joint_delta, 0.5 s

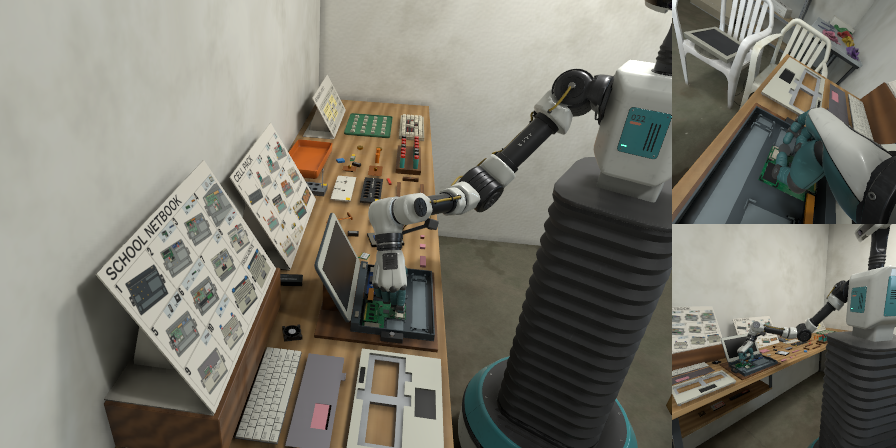R joints 30 24 73 52 -78 -33, 553 -322 44, -9 18 -98, 86 50 1, 6, tips 18 32 106, 18 61 108, 7 44 63, -10 43 56, -22 42 51. Torso joints 379. Base. Camera 1413 114 810, -70 -52 -50, -61 79 3

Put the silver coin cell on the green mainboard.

R514495446514510482494t500505497i501494497m500500500r500500500l500500500 B500500500
